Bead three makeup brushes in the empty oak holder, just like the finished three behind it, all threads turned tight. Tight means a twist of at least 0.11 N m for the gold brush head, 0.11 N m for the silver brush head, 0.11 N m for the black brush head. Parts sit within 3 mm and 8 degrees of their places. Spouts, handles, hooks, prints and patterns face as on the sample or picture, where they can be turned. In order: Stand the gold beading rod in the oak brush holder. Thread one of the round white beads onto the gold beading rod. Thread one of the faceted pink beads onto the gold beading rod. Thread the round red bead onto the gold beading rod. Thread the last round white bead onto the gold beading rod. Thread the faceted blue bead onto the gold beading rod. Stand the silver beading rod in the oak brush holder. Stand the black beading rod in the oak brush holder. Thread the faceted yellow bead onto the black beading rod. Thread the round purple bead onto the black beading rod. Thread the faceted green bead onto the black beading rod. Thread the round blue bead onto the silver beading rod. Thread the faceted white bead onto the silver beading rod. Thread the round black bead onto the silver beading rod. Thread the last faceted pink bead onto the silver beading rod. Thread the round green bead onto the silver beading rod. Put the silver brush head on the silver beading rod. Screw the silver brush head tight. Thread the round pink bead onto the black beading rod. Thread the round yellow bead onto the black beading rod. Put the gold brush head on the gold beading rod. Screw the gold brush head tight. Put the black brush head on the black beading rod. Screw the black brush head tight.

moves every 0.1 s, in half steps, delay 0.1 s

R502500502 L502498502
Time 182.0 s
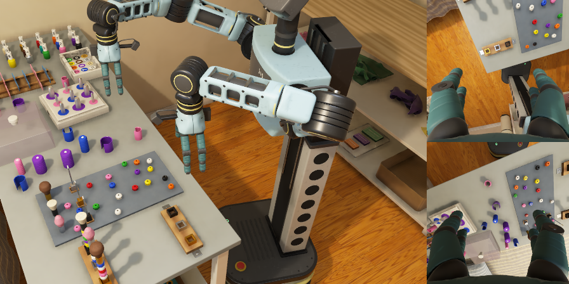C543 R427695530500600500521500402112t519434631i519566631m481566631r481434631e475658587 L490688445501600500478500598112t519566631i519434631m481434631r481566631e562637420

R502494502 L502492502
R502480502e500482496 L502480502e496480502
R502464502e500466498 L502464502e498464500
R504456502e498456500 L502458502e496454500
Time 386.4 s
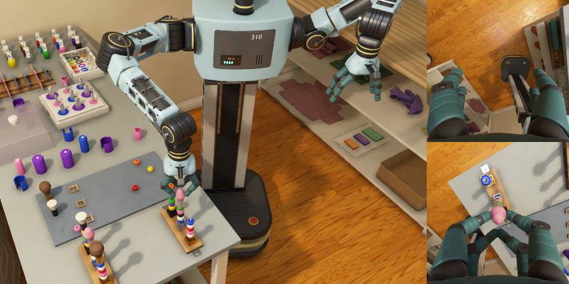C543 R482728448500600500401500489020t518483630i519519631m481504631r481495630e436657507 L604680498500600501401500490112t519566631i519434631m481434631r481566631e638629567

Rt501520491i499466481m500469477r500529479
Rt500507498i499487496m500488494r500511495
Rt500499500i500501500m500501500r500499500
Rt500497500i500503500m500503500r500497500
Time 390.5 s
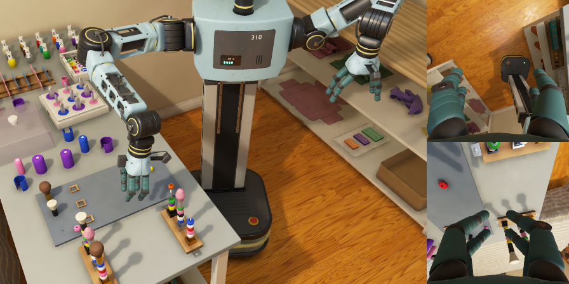C543 R447732446480596479540489409027t519478631i519521631m481521631r481479631e419661520 L604680498499600501401500490112t519566631i519434631m481434631r481566631e638629567

R418544502490460518500
R418544502492460518500
R420544502492460518500e467540543
R418544502492462516500
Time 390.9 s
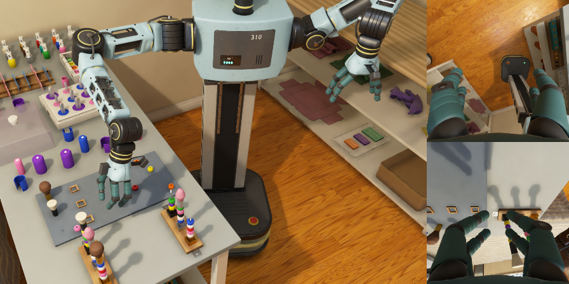C543 R432740445477592469562489422027t519478631i519522631m481521631r481479631e412666527 L604680498500600501401500490112t519566631i519434631m481434631r481566631e638629567

R418544502490462516500
R418542502490460516500
R422542500490460518500
R428542490490460518500
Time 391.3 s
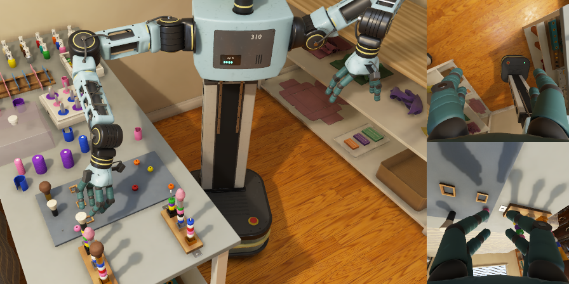C543 R418748445477588458580492441027t519478631i519522631m481521631r481479631e407672535 L604680498500600501401500490112t519566631i519434631m481434631r481566631e638629567

R437540478490462518500
R453536465492466516500
R469528459492470512500
R485516468494480508500
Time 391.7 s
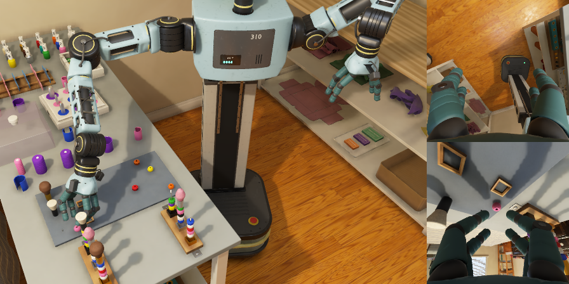C543 R407755440479583448592499461027t519478631i519522631m481521631r481479631e407675537 L604680498500600501401500490112t519566631i519434631m481434631r481566631e638629567

R494506484
hold
R502498500500500500500
hold
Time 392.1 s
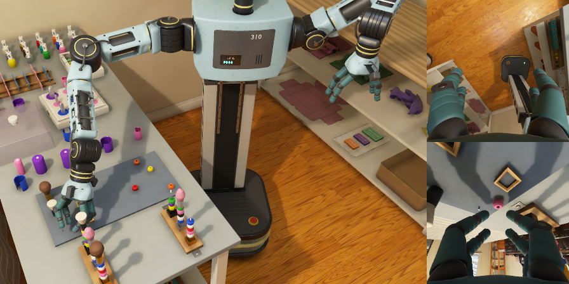C543 R405757437481582445594500467027t519478631i519522631m481521631r481479631e408675534 L604680498500600501401500490112t519566631i519434631m481434631r481566631e638629567

R502498500
hold
hold
R502506502
R502516502
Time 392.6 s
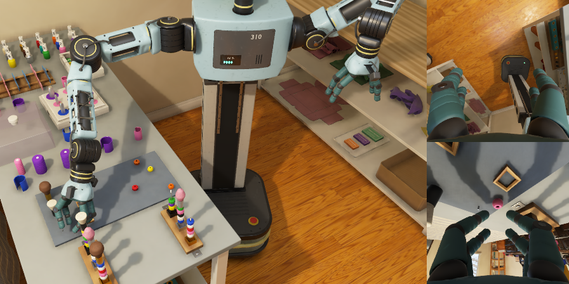C543 R405757437481582446594500467027t519478631i519522631m481521631r481479631e408675534 L604680498500600501401500490112t519566631i519434631m481434631r481566631e638629567

R502524502
R500524502t500505500i500495500m500495500r500505500
R500518502
R502508502t500505500i500495500m500495500r500506500
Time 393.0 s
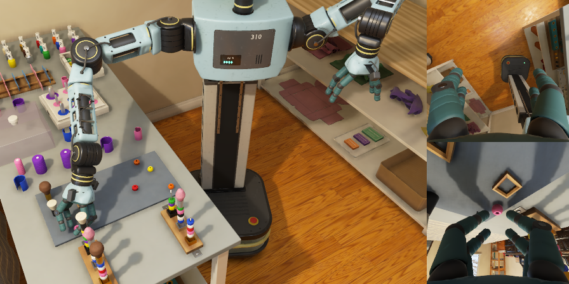C543 R405761437481582446594500467025t519480631i519521631m481520631r481480631e409676532 L604680498500600501401500490112t519566631i519434631m481434631r481566631e638629567

Rt500501500i500499500m500499500r500502500
Rt500504499i500494498m500494498r500506498
Rt500507497i500489496m500490496r500510496
hold
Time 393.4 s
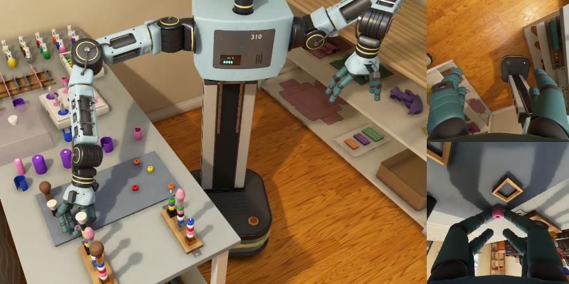C543 R406762437481582446594500467016t519484631i519516631m481516631r481485631e409677532 L604680498500600501401500490112t519566631i519434631m481434631r481566631e638629567

Rt500504499i500495498m500497499r500503499
R500496502t500502500i500497499m500502501r500498501
R502478502500494500500
R508454502500486500500
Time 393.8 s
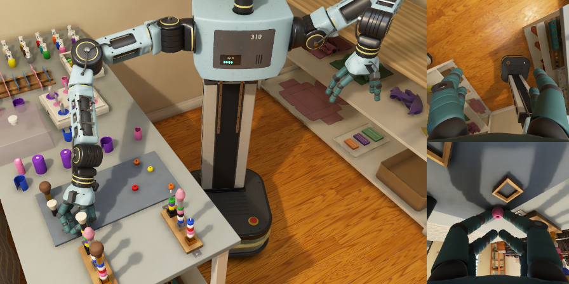C543 R406762437481582446594500467014t519485631i519515630m481509628r481492628e409677532 L604680498500600501401500490112t519566631i519434631m481434631r481566631e638629567

R530434507500474500500
R554426513498466500500
R581434520498464500500
R599450525500464500500t500504499i500495499m500499500r500501500
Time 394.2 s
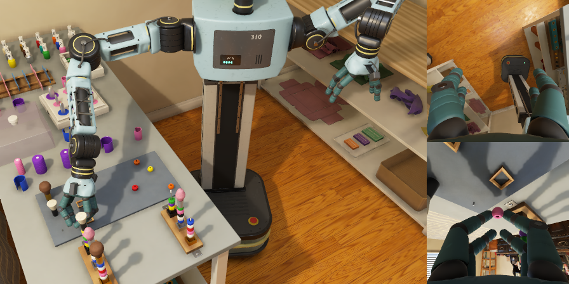C543 R410752438488582444598500480014t519485631i519515630m481511629r481490629e406675538 L604680498500600501401500490112t519566631i519434631m481434631r481566631e638629567

R611460525500464500500i500494498m500498499r500502499
R613464525500464500500t500505498i500492498m500497499r500503499
R615464525500464500500t500505498i500491497m500497499r500503499
R613464527500464498500m500497499r500503499
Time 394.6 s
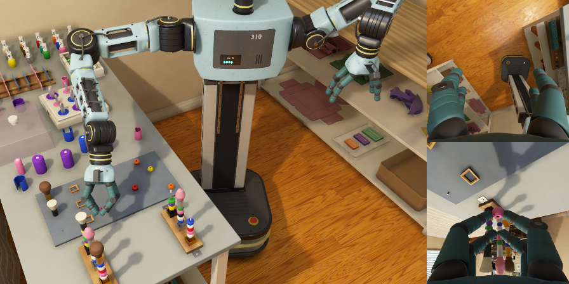C543 R429744442500582442600501502014t519485631i519515631m481509628r481491629e405674542 L604680498500600501401500490112t519566631i519434631m481434631r481566631e638629567

R615464529500464498500t500506498i500490497m500497499r500503499
R615464529500464498500
R615464527500464500500
R613466527500464500500
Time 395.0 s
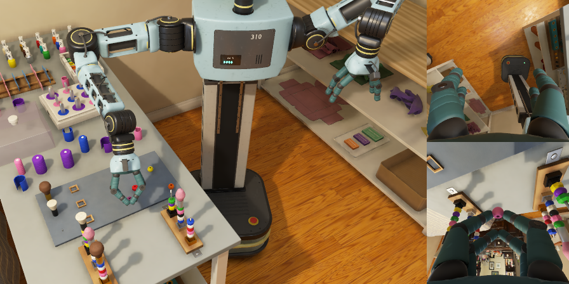C543 R449738446513582444597501523013t519486631i519515631m481507628r481493628e405673542 L604680498500600501401500490112t519566631i519434631m481434631r481566631e638629567

R607468527500464500500e515484470
R601470527500468498500e517482466
R579474520500474498500
R558482516502482498500t500505498i500492497m500499500r500501500
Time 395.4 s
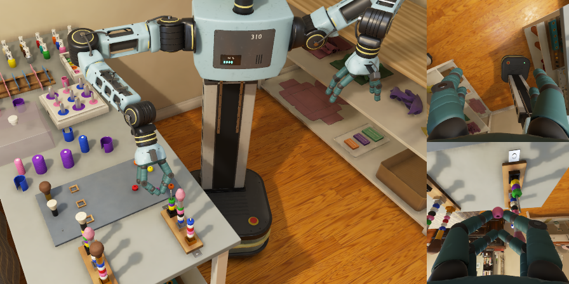C543 R469732451524582448590501544013t519486631i519515631m481507628r481493628e407671537 L604680498500600501401500490112t519566631i519434631m481434631r481566631e638629567

R532488509500488500500t500504499m500501501r500499501
R514494506500494500500t500503499i500495498m500503501r500497501
hold
Rt500503499
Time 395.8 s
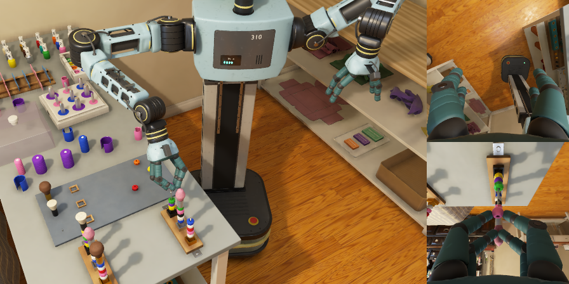C543 R477730453529582450586501551013t519485631i519515631m481508629r481492629e408670534 L604680498500600501401500490112t519566631i519434631m481434631r481566631e638629567

hold
hold
R502512500
R504524500
R502538500
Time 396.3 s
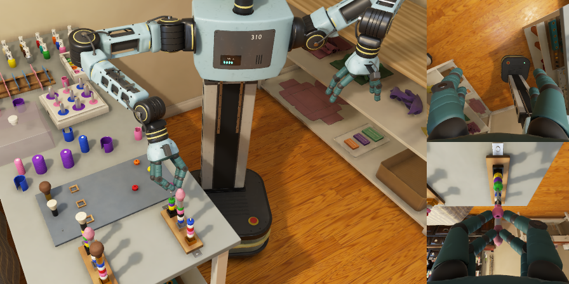C543 R477730453529582450586500552014t519485631i519515631m481510629r481490629e408670534 L604680498500600501401500490112t519566631i519434631m481434631r481566631e638629567

R500544502
R500548502
R500546504t500502499i500496499
R500532502t500501500i500499500
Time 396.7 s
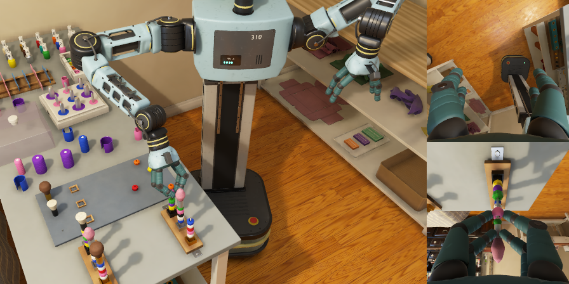C543 R477738452529582451586500551014t519485631i519515631m481510629r481490629e409672532 L604680498500600501401500490112t519566631i519434631m481434631r481566631e638629567

Rt500499500i500501500m500501500r500499500
R500504502t500497500i500503500m500504500r500496500
Rt500495500i500505500m500506500r500494500
Rt500494500i500505500m500508501r500491501
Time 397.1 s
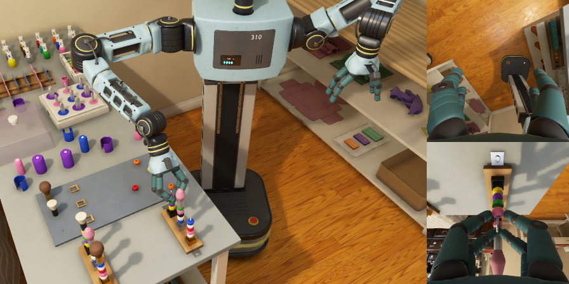C543 R477742452529582450586500552017t519484631i519517631m481511629r481489629e410673531 L604680498500600501401500490112t519566631i519434631m481434631r481566631e638629567

Rt500497500m500507501r500492501
Rm500505501r500494501
R498498506502502500500m500503501
R489494522508508502500m500502501r500498501
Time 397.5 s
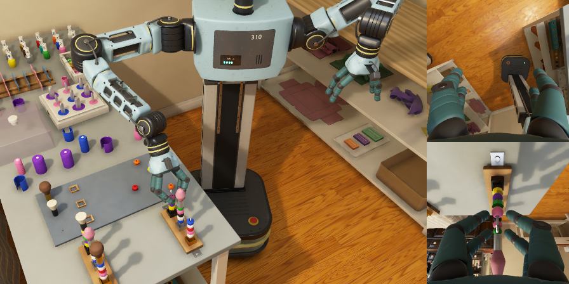C543 R477742452529582450586500552027t519479631i519521631m481519630r481480630e410673531 L604680498500600501401500490112t519566631i519434631m481434631r481566631e638629567

R477490541514516502500
R468492559522522505500
R464500571526526505500m500501500
R466512579530530505500
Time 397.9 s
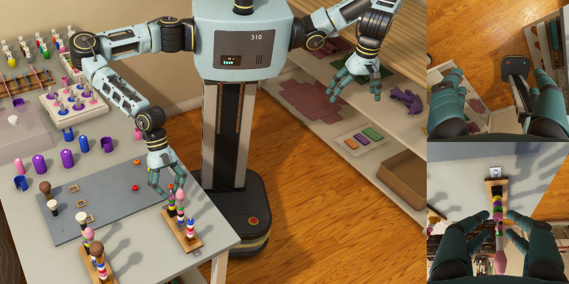C543 R474741458524586454590498544027t519479631i519522631m481521631r481478631e408673535 L604680498500600501401500490112t519566631i519434631m481434631r481566631e638629567

R468524581530530507500
R470530583532530507500
R470534583532530507500
R468534585532530507500
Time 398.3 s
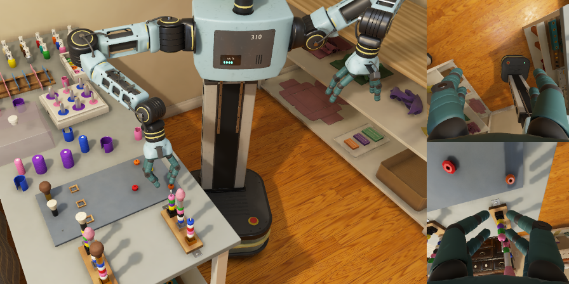C543 R468745473514593467596495527027t519479631i519522631m481522631r481478631e405674541 L604680498500600501401500490112t519566631i519434631m481434631r481566631e638629567

R468534585530530507500
R468534587530530507500
R468534587532530505500
R468534587532530505500
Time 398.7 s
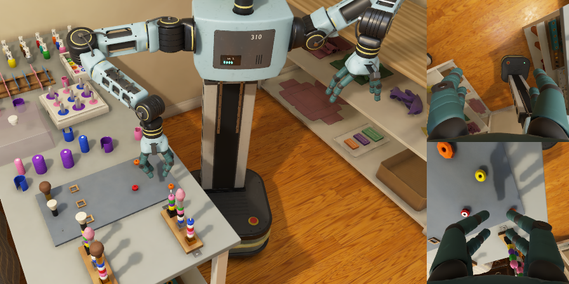C543 R462751488506598482600495507027t519479631i519522631m481522631r481478631e403676546 L604680498500600501401500490112t519566631i519434631m481434631r481566631e638629567

R470534583530528505500
R474528569524524507500
R481520551518518504500
R489512532512512502500
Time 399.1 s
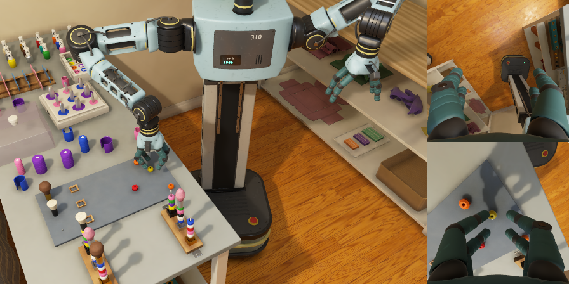C543 R456757503502600499599498489027t519479631i519522631m481522631r481478631e402677552 L604680498500600501401500490112t519566631i519434631m481434631r481566631e638629567

hold
hold
hold
R500510502
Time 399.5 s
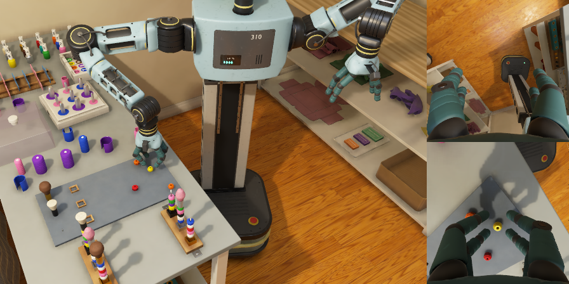C543 R455759506501600505599500484027t519479631i519522631m481522631r481478631e402677553 L604680498500600501401500490112t519566631i519434631m481434631r481566631e638629567

R498520502
R498526502
R500524502t500505500i500495500m500495500r500505500
R502518502
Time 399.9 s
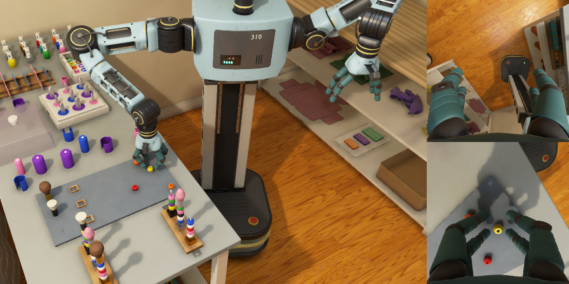C543 R455762507501600505599500484027t519479631i519522631m481522631r481478631e402677552 L604680498500600501401500490112t519566631i519434631m481434631r481566631e638629567

R500510502t500505500i500495500r500505500
Rt500504500i500495500m500495500r500504500
Rt500503499i500495498m500495499r500506498
Rt500506498i500490496m500491497r500511496
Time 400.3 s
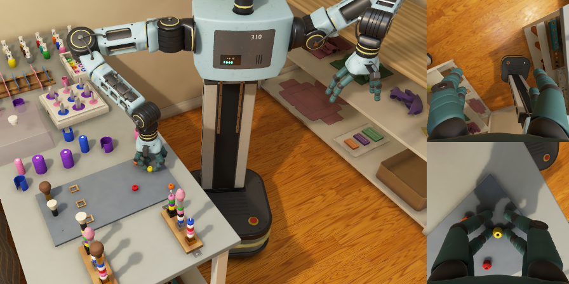C543 R455764507501600505599500484015t519485631i519516631m481517631r481483631e402678551 L604680498500600501401500490112t519566631i519434631m481434631r481566631e638629567

Rm500491497
Rt500504499i500493498m500491497r500510497
Ri500497499
Rt500496502i500507504m500499501r500501501
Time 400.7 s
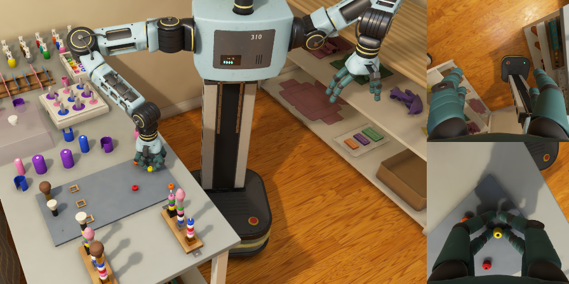C543 R455764507501600505599500484000t519490629i519507628m481515631r481485630e402678551 L604680498500600501401500490112t519566631i519434631m481434631r481566631e638629567

R500494500t500500502i500502503m500501500r500499500
R502476496t500502501r500499500
R508458484i500497501
R521444459t500505500i500496500
